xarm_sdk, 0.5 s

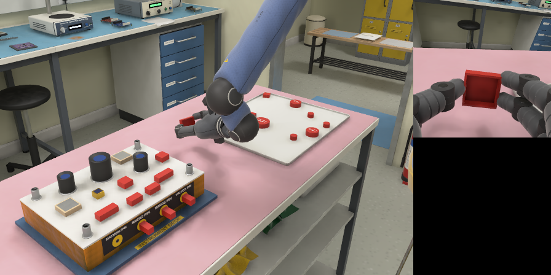R 824 -244 81, 89 -29 -35, -28 -96 8, 41, tips 0 -32 176, 15 32 178, -15 30 178. Base. Camera 108 608 616, 54 -70 -46, -79 -61 0
arm.set_servo_cartesian([824.4, -243.6, 80.8, 167.0, -69.2, -4.0])
arm.set_gripper_position(227)
arm.move_thumb(0.0, -32.5, 176.3)
arm.move_index(15.2, 31.7, 178.1)
arm.move_middle(-15.2, 29.5, 178.0)
base.move(0.0, 0.0, 0.0)

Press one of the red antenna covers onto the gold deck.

arm.set_servo_cartesian([826.0, -226.5, 57.4, 147.1, -82.8, 17.6])
arm.set_gripper_position(144)
arm.move_thumb(0.0, -17.7, 172.2)
arm.move_index(15.2, 20.8, 175.3)
arm.move_middle(-15.2, 17.8, 175.1)
